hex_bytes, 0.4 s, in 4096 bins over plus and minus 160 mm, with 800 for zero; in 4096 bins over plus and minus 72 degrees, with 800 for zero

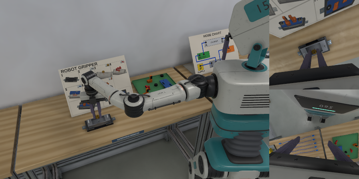R 528 547 1012, 0 100 0, -100 0 3, 128. L -258 804 871, 0 100 0, 99 0 14, 22. Base. Camera 868, -3 59 81, 100 5 0

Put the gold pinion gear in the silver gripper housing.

8008008008008008000007FE7FC8A67F87FF7F3E43800800800
